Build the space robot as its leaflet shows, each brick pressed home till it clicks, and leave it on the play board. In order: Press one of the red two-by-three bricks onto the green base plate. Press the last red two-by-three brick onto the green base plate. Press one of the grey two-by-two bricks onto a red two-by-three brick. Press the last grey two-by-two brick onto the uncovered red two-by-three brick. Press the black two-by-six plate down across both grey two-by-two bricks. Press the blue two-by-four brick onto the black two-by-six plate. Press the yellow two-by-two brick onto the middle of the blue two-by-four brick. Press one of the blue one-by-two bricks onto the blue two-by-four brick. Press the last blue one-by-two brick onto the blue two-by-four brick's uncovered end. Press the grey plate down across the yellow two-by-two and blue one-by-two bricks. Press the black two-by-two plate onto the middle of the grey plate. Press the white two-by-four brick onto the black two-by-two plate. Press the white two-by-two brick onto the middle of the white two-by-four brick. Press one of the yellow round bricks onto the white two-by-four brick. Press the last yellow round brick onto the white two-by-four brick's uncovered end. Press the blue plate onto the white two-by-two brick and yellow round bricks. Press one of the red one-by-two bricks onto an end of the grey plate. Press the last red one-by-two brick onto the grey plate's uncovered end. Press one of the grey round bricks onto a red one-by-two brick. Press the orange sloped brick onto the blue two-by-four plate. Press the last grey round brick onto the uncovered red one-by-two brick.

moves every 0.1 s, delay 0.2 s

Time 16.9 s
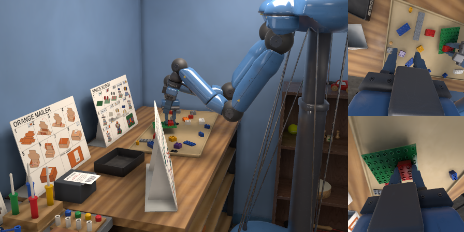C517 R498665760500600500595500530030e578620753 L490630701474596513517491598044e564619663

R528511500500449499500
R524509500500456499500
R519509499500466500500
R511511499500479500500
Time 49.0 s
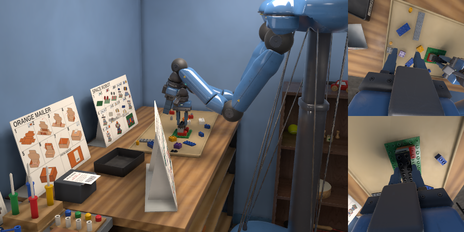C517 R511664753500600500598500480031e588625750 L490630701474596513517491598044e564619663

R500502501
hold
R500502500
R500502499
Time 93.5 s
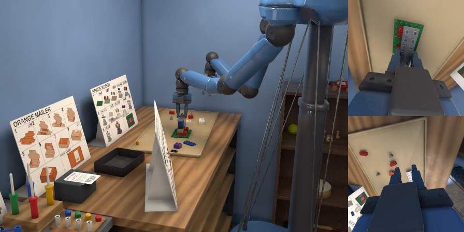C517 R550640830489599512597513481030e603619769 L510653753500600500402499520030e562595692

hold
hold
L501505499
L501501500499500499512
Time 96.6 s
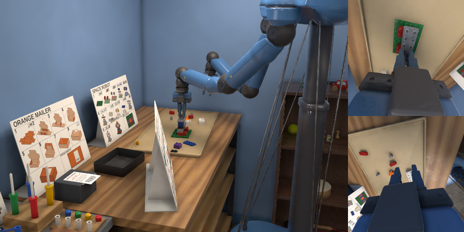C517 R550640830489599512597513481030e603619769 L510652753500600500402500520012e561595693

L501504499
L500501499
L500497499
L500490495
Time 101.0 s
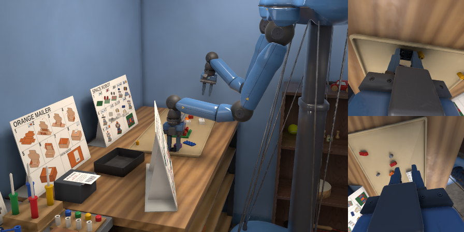C517 R550641830489599512597513481030e603619769 L499673686500600500404500526030e573617655

L508470551
L509470552500498499500
L508471552
L508475553500499500500
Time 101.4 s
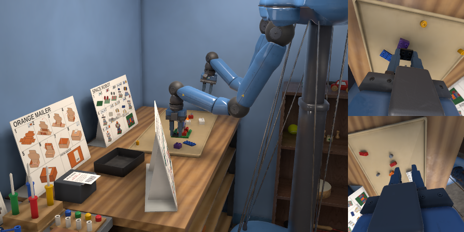C517 R550641830489599512597513481030e603619769 L503658708499600500403499525030e568612667

L509481556501498500500
L509488557
L509494557500499500500
L508499550500499500500
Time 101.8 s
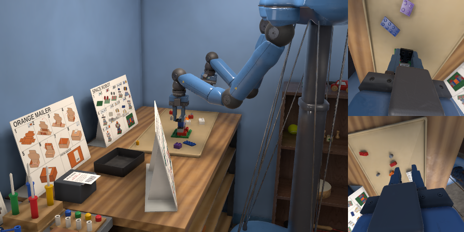C517 R550641830489599512597513481030e603619769 L506649729500600500402500522030e565606677

L506502539501499500500
L503507522
L501510508
L500508501
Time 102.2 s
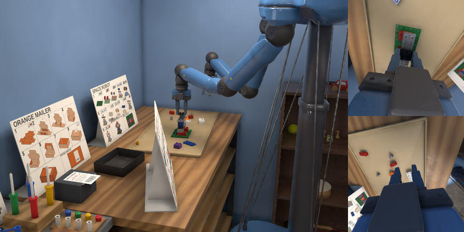C517 R550641830489599512597513481030e603619769 L510648753500600499402500521030e562595692

L500502499
hold
hold
L500501500
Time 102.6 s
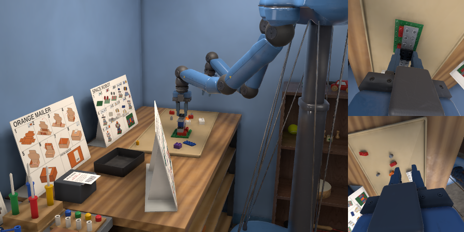C517 R550641830489599512597513481030e603619769 L510651753500600500402500520030e562595692

L500502500
L499502500
hold
L500501500
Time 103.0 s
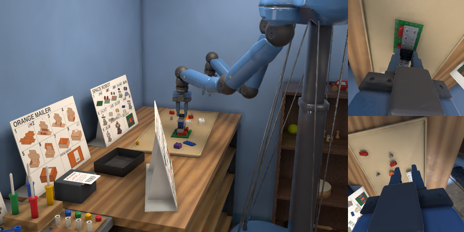C517 R550641830489599512597513481030e603619769 L510651753500600500402500520030e561595692

L501502500
L501503500
L501505500
L500507500
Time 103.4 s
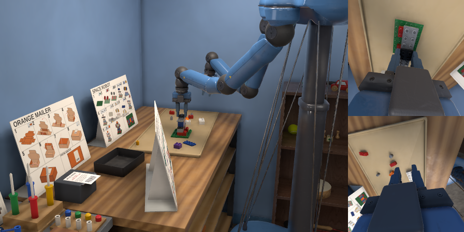C517 R550641830489599512597513481030e603619769 L510652754500600500402500520030e561595692

L500509500
hold
L501507500
hold
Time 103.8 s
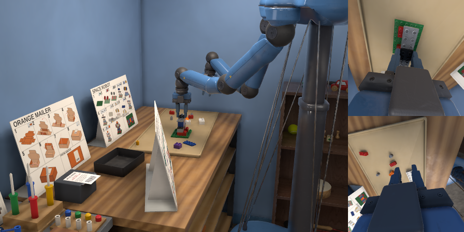C517 R550641830489599512597513481030e603619769 L510653754500600500402500520030e561595693

hold
L501504500
L501501500500499500512
hold
L500501500
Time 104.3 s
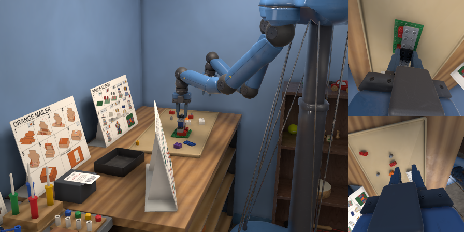C517 R550641830489599512597513481030e603619769 L510653754500600500402500520030e561595692

hold
hold
hold
R500501499500500499514 L500498500
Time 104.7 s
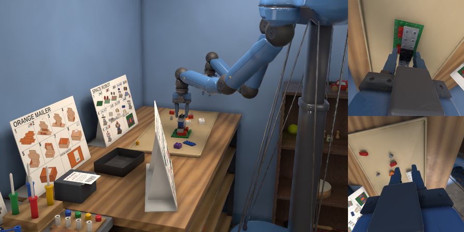C517 R550641830489599512597513481030e603619769 L510653754500600500402500520042e562595692

R498505495498499498500 L500490499
R496511488497498497500 L498482496
R494522478495495495500 L489484484
R492531468493493493500 L479491471500500500487
R490535464494492494500 L470502459
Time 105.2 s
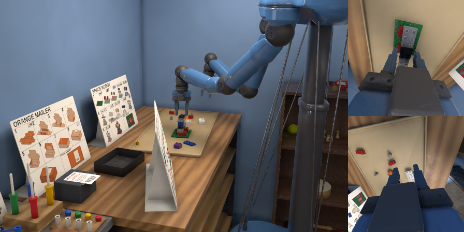C517 R548645827493599509598509483044e603619768 L509648752500600500402500520042e561596691

R489535464496492496500 L465510452
R490531469498493498500 L465520451
R492525476499494500500 L467527454
R495517484500496501500 L471528459
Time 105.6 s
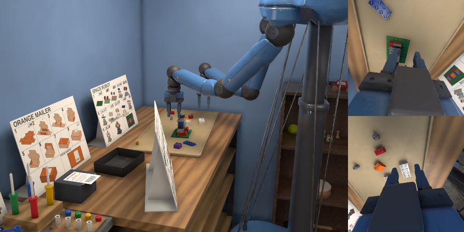C517 R544658813500600501600500493044e604620763 L497649736500600500402500520040e557598684

R498510491500497501500 L476524466
R499504496 L483516476
L489509486
L495504494
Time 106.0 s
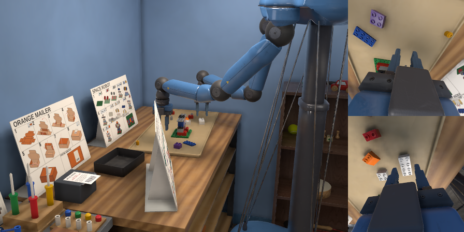C517 R542667805500600500600500500044e606621759 L483662717500600500402500520029e551598675

L499501498
hold
hold
R500510498500501500500
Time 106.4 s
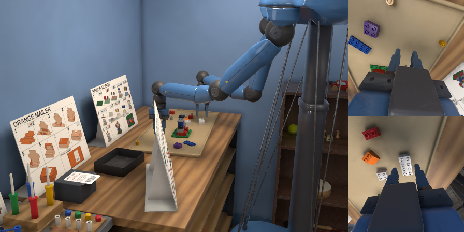C517 R542667805500600500600500500044e606621759 L481663714500600500402500520029e550598674

R500519497
R500520498
R500516499
R500509499
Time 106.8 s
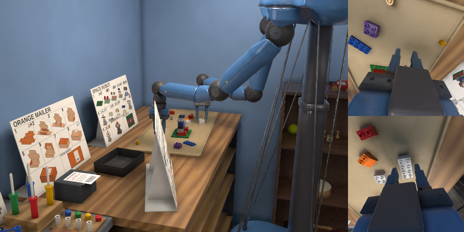C517 R541673804500600500600500499044e607621759 L481663714500600500402500520029e550598674

R500503500500500500500
hold
R501499500500500500460
R500499499500500500460
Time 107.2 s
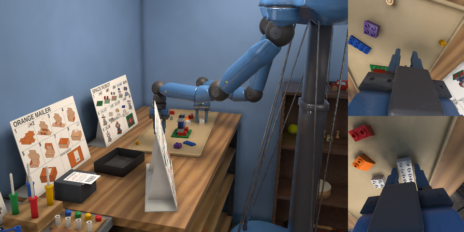C517 R541675804500600500600500499044e607621759 L481663715500600500402500520029e550598674

R500500499500500500460
R500500500
R501500500500500500462
hold
hold
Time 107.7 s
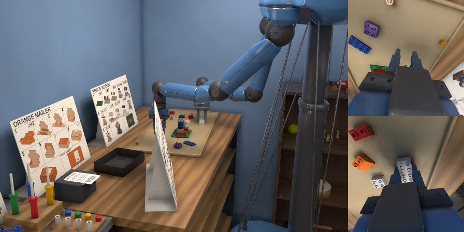C517 R541675804500600500600500499030e607621758 L481663715500600500402500520029e550598674

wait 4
R500497500 L500498500
R500491500e499491500 L500491500e500491500
R500484500e499483500 L500484500e500483500
R500482500e500480500 L500482500e500480500
R501486500e500486500 L501486499e500486500
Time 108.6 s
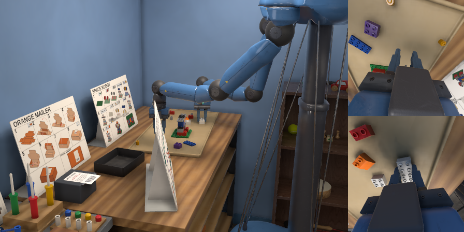C517 R541673804500600500600500499030e607618759 L481660715500600500402500520029e550594674

R500493500e500493500 Le500493500
hold
hold
hold
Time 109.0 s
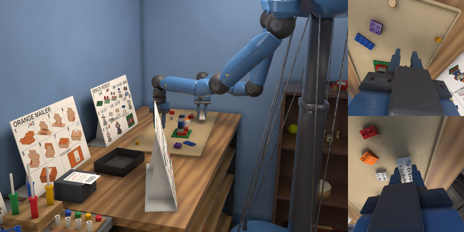C517 R542668804500600500600500499030e607614759 L481656714500600500402500520029e550591674

hold
R497494493500501500500 L501499500
R492488484500502500500
R485479473500503500500
